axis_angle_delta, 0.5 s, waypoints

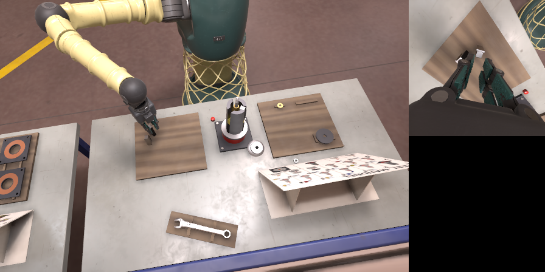R 669 -360 117, 1 -1 -100, -53 85 -1, 22. Base. Camera 1200 -153 993, -46 1 -89, 13 99 -6

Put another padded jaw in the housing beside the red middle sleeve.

position: 0.0 -0.1 -3.3
base: 0.0 0.0 0.0
